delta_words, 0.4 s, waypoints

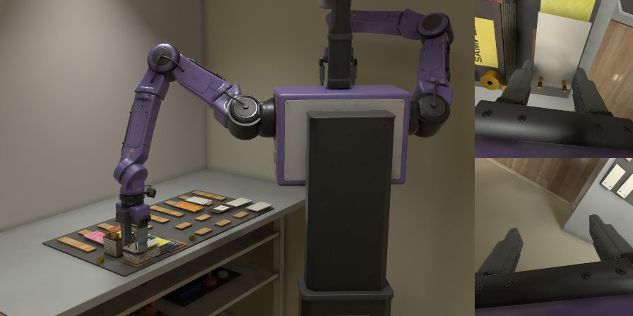R 337 216 1935, 0 100 0, -100 0 -1, 94. L -299 620 1511, 0 100 0, 78 0 -63, 55. Base. Camera 678, 0 24 97, 100 1 0

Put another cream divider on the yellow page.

R right 0 L down 7 tipaway 0 open 15 B500500500
